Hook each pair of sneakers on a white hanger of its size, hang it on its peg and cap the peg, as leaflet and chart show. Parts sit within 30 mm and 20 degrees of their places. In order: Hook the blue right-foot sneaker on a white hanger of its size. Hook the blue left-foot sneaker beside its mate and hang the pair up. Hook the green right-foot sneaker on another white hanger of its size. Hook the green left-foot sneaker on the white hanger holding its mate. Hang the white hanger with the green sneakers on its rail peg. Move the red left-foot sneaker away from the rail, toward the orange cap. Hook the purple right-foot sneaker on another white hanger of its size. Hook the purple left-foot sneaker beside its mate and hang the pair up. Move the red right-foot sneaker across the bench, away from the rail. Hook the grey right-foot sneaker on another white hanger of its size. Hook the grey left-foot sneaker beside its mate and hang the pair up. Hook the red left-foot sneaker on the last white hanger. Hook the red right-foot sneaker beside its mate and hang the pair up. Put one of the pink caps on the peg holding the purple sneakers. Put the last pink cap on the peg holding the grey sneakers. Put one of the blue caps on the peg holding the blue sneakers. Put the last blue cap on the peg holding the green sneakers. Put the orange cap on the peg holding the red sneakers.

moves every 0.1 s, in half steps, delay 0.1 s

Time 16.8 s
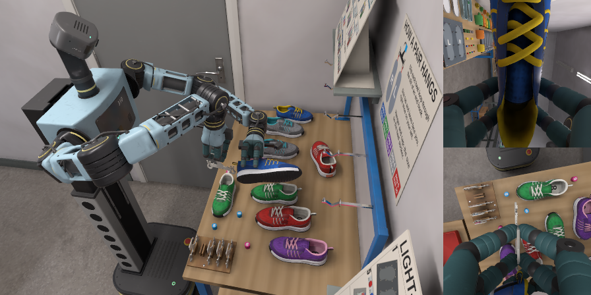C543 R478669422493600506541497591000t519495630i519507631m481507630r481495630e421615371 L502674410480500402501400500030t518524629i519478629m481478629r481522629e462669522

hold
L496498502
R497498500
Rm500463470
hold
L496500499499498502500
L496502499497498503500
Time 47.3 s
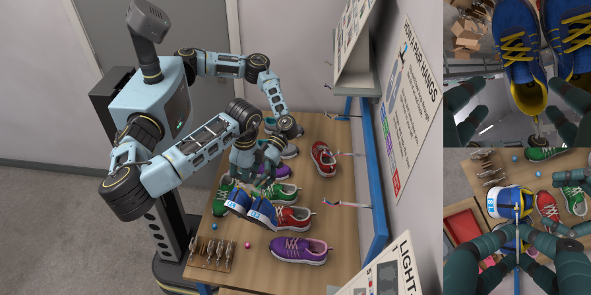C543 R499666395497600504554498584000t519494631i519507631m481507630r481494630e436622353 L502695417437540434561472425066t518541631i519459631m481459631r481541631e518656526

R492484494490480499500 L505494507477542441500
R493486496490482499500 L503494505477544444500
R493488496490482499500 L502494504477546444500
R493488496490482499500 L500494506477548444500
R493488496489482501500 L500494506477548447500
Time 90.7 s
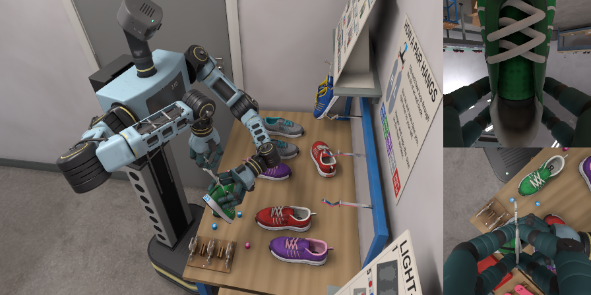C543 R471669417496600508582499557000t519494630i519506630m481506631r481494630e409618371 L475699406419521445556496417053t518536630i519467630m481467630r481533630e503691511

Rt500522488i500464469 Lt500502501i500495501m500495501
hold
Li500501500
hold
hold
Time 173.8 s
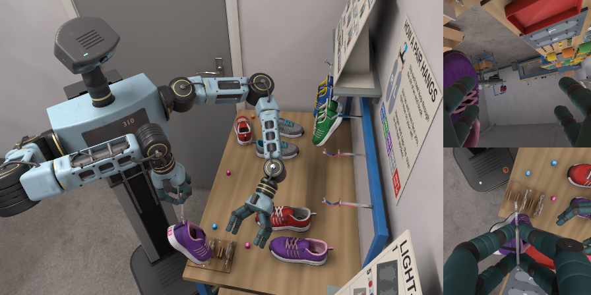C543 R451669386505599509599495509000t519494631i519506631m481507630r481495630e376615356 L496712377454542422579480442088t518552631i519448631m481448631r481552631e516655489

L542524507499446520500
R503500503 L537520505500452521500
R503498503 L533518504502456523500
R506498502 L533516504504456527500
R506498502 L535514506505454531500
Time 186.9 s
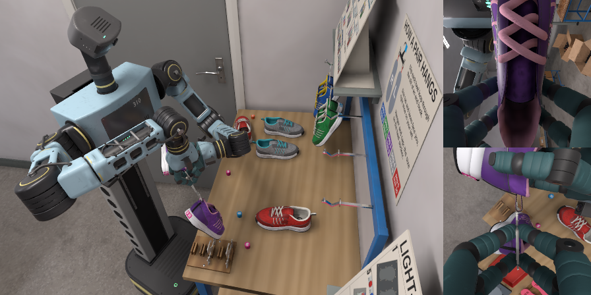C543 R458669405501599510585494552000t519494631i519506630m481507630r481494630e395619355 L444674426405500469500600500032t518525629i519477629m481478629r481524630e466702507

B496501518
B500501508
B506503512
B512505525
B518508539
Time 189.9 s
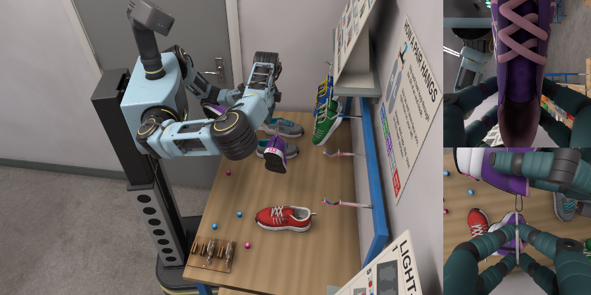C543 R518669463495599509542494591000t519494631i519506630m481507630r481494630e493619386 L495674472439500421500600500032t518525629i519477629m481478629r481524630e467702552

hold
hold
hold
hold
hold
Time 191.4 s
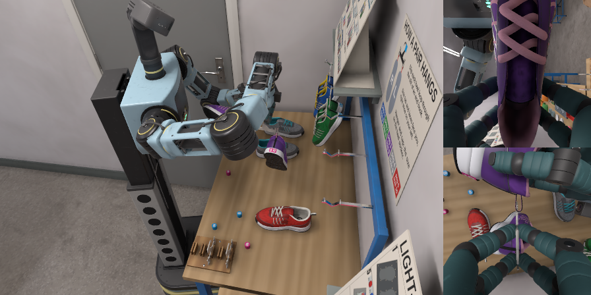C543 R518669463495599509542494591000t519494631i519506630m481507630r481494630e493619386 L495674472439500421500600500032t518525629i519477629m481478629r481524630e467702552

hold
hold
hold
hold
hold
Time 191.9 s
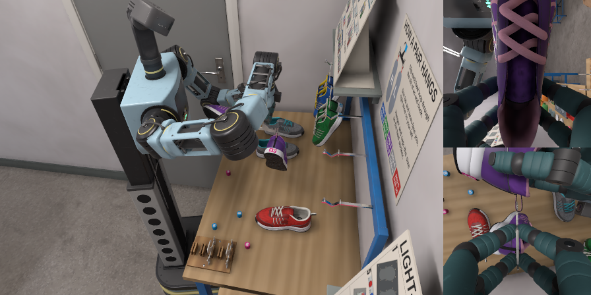C543 R518669463495599509542494591000t519494631i519506630m481507630r481494630e493619386 L495674472439500421500600500032t518525629i519477629m481478629r481524630e467702552

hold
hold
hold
L498500499503500500500
L497502497506500500500
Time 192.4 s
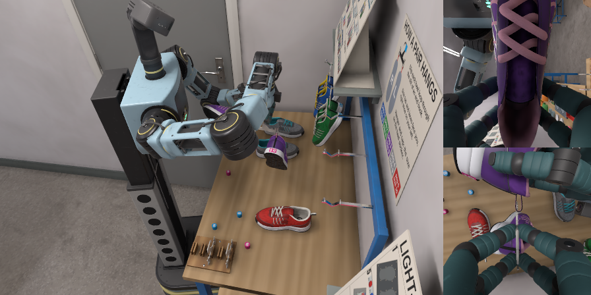C543 R518669463495599509542494591000t519494631i519506630m481507630r481494630e493619386 L495674472439500421500600500032t518525629i519477629m481478629r481524630e467702552

Rr500536471 L498502496507500501500
L498502496507498501500
L500502497506498500500
L498502499
hold
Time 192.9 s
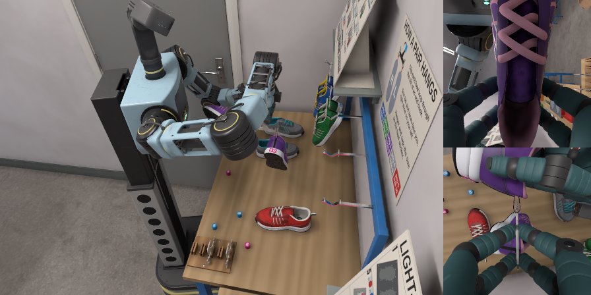C543 R518669463495599509542494591000t519494631i519506630m481507630r481494630e493619386 L495675471439504421500600505032t518525629i519477629m481478629r481524630e468702552

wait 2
L497500500
L497502500m500529487
L497504500
L497504500
L497506500
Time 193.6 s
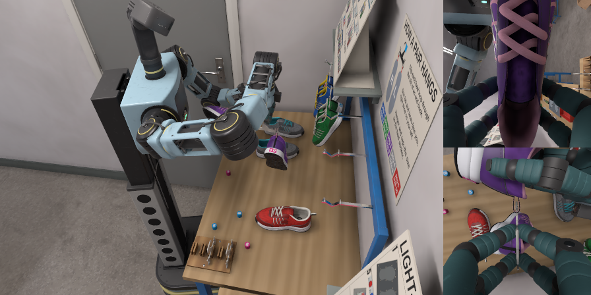C543 R518669463495599509542494591000t519494631i519506630m481507630r481494630e493619386 L495676471439504421500600505032t518525629i519477629m481478629r481524630e468702552

L497506500
L499506502
L499506502
hold
hold
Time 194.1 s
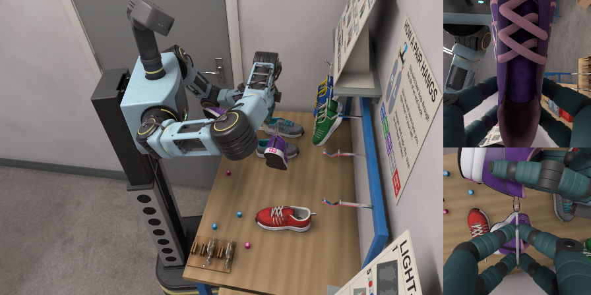C543 R518669463495599509542494591000t519494631i519506630m481507630r481494630e493619386 L495677471439504421500600505032t518525629i519477629m481478629r481524630e467702553

hold
L497504500
L497508500
L497514500
L499516502
L499516502
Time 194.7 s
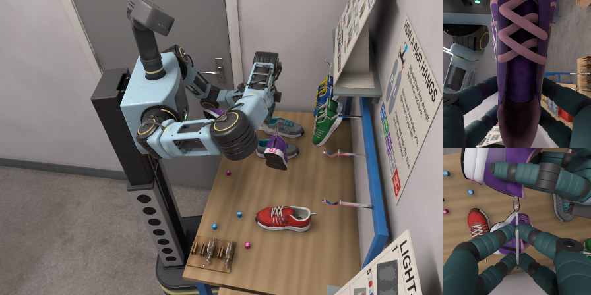C543 R518669463495599509542494591000t519494631i519506630m481507630r481494630e493619386 L495679471439504421500600505032t518525629i519477629m481478629r481524630e467702553

L499516502501500498500
L496518502498500490500
L496522502493502481500
L499528502486502464500
L503532500479504451500
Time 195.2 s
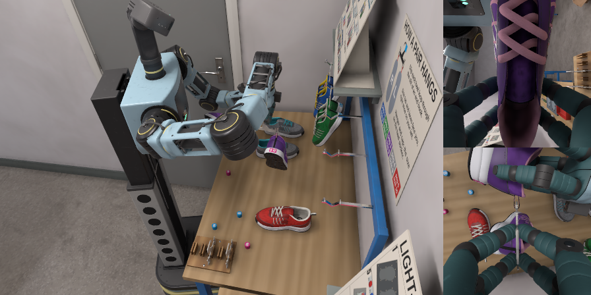C543 R518669463495599509542494591000t519494631i519506630m481507630r481494630e493619386 L495683472440506421506600503032t518525629i519477629m481478629r481524630e466703553

L507534498474504438500
L511536496470504430500
L518536494468504426500
L522534493467504425500
L526530491467504425500
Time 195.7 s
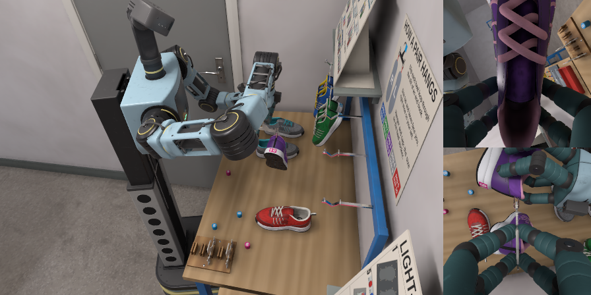C543 R518669463495599509542494591000t519494631i519506630m481507630r481494630e493619386 L498692471443517420550585482032t518525629i519477629m481478629r481524630e465704551

L526526488468504426500
L526520488472504431500
L528516489475504437500
L526510491477502444500
L523508491479502451500
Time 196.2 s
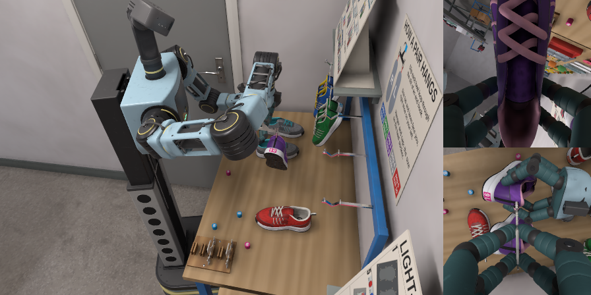C543 R518669463495599509542494591000t519494631i519506630m481507630r481494630e493619386 L504698468452526416584540464032t518525629i519477629m481478629r481524630e466704549

L518504491482502459500
L512502492486502470500t500487496i500525489m500522491r500473488
L505500497491500482500t500495499i500509497m500508498r500490497
L501500498t500501500i500499500m500499500r500501500
Lt500503500i500497500m500497500r500503500
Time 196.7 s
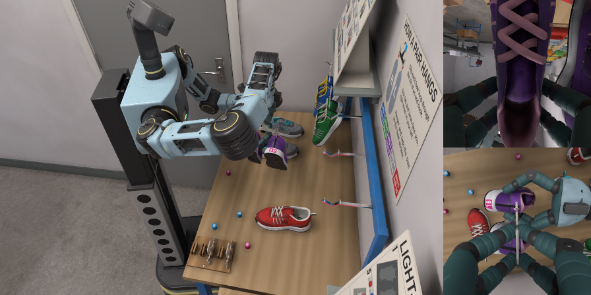C543 R518669463495599509542494591000t519494631i519506630m481507630r481494630e493619386 L509699466458528414591509459034t518526629i519476630m481477629r481525630e466704548

Lt500504500i500496500m500496500r500504500
Lt500515501i500484501m500484501r500515501
Lt501517501i500482501m500481501r500517501
Lt501510501i500488501m500487501r500511501
Lt500502500i500496500m500495500
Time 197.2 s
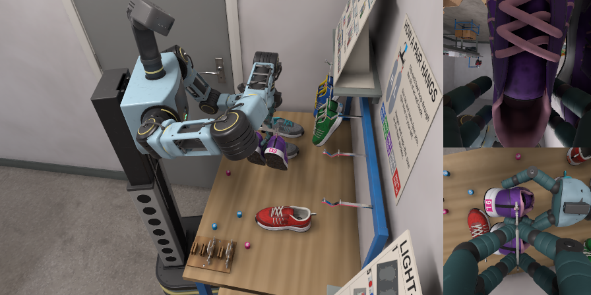C543 R518669463495599509542494591000t519494631i519506631m481507630r481494630e493619386 L509699466459528413591508459062t518541631i519462631m481463631r481538631e466704548

hold
hold
hold
L499498507
L503494515
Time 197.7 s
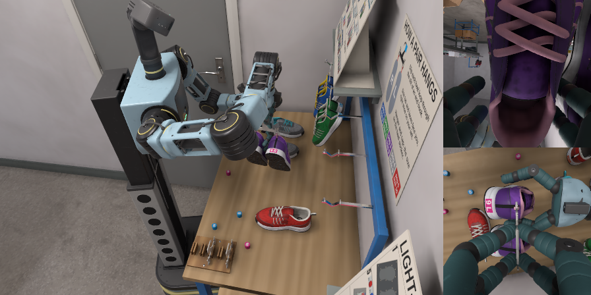C543 R518669463495599509542494591000t519494631i519506631m481507630r481494630e493619386 L509699466459528413591508459068t518543631i519458631m481458631r481542631e466704548

L509490529
L518486541
L523482553
L526478562
L525480558
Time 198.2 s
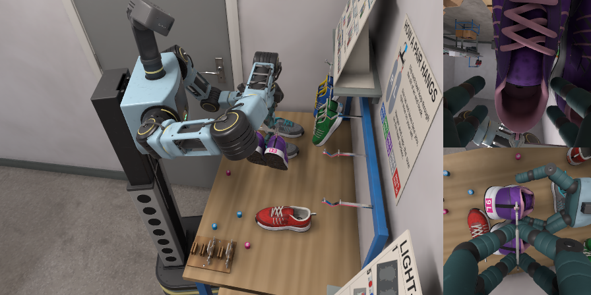C543 R518669463495599509542494591000t519494631i519506631m481507630r481494630e493619386 L512697473459528413591508459068t518543631i519458631m481458631r481542631e467702551

L521484549
L513488534
L507490522
hold
L499498504
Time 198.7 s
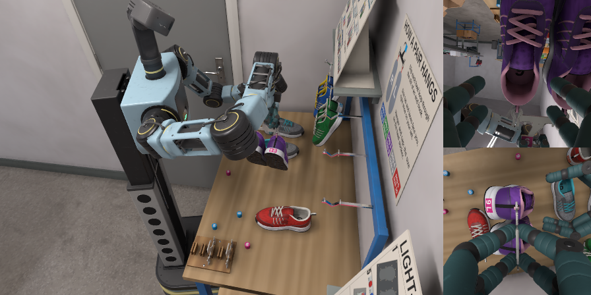C543 R518669463495599509542494591000t519494631i519506631m481507630r481494630e493619386 L517694483459528413591508459068t518543631i519458631m481458631r481542631e470700555

L499498502
hold
hold
B500501500
B499509500
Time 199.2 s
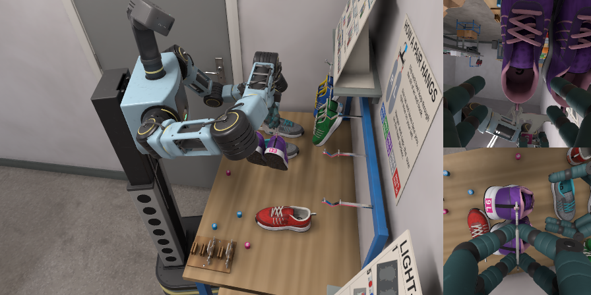C543 R518669463495599509542494591000t519494631i519506631m481507630r481494630e493619386 L517694484459528413591508459068t518543631i519458631m481458631r481542631e470700555

L497500500 B497523501
B495537502
B494545503
B494546503
B495539502
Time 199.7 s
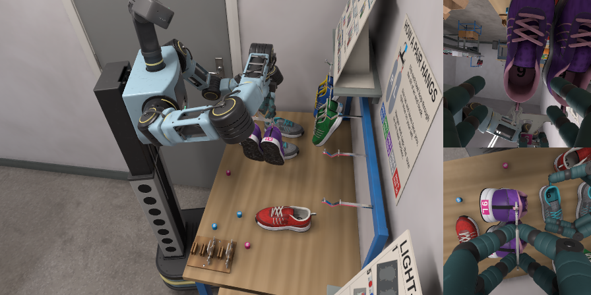C543 R516669481495600509541494591000t519494631i519506631m481507630r481494630e492619402 L515694502459528413591508460068t518543631i519458631m481458631r481542631e467700570

B497526501
hold
R500498482
hold
Rt500523486i500464471m500464471r500536470
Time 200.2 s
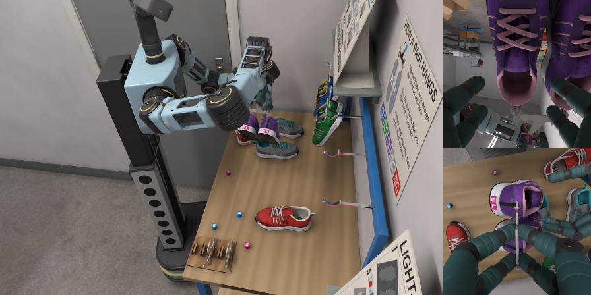C543 R515669489495599509541494591000t519494631i519506630m481507630r481494630e490619413 L514694510460528413591508460068t518543631i519458631m481458631r481542631e466700582

hold
hold
hold
hold
hold
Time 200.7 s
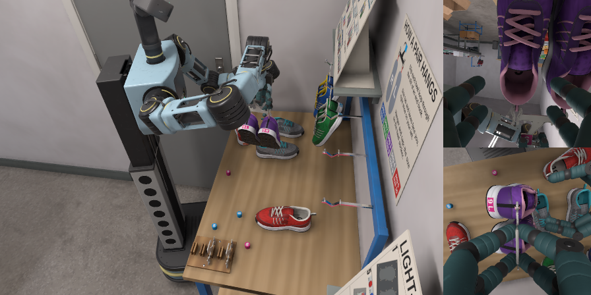C543 R515669490495600509541494591000t519494631i519506630m481507630r481494630e491619413 L514694511460528413591508460068t518543631i519458631m481458631r481542631e466700582

hold
hold
hold
hold
hold
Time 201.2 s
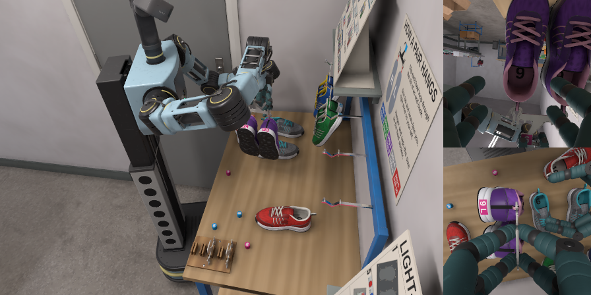C543 R515669490495599509541494591000t519494631i519506631m481507630r481494630e491619413 L514694511460528413591508460068t518543631i519458631m481458631r481542631e466700582

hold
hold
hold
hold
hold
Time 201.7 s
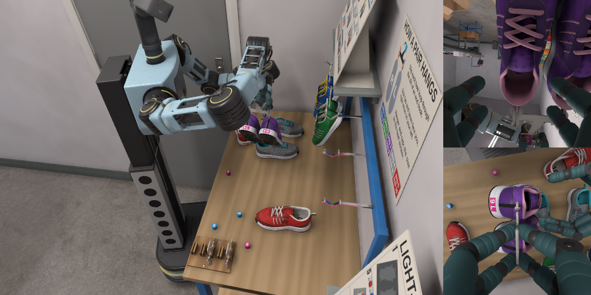C543 R515669490495599509541494591000t519494631i519506630m481507630r481494630e491619413 L514694511460528413591508460068t518543631i519458631m481458631r481542631e466700582

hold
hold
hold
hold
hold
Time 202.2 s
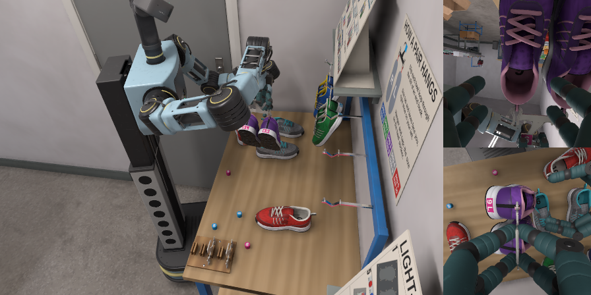C543 R515669490495599509541494591000t519494631i519506630m481507630r481494630e491619413 L514694511460528413591508460068t518543631i519458631m481458631r481542631e466700582

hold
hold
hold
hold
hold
